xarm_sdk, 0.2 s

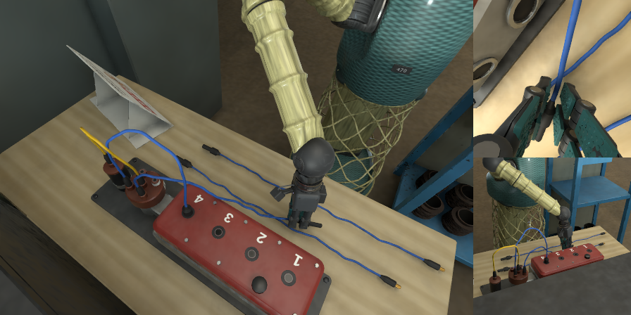R 807 -206 900, 19 10 -98, -95 -24 -20, 15. Camera 1123 -275 1566, -55 -20 -81, -35 94 1
arm.set_servo_cartesian([806.9, -205.8, 899.5, -168.2, 2.8, -75.1])
arm.set_gripper_position(116)

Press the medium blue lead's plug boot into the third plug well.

arm.set_servo_cartesian([808.7, -217.1, 934.2, -165.9, -4.9, -68.1])
arm.set_gripper_position(70)
